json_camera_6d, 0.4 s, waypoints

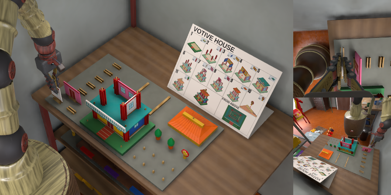R -374 -43 1865, 1 67 75, 67 -55 49, 3. Base. Camera 1461, 0 -66 -75
{"arm": {"position": [-0.374, -0.043, 1.865], "rotation": [-0.739, -0.499, 0.452, 0.673, -0.554, 0.490], "gripper": 0.003}, "base": [0.000, 0.000, 0.000]}

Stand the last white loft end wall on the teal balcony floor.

{"arm": {"position": [-0.342, -0.090, 1.796], "rotation": [-0.577, -0.613, 0.540, 0.817, -0.432, 0.382], "gripper": 0.000}, "base": [0.000, 0.000, 0.000]}
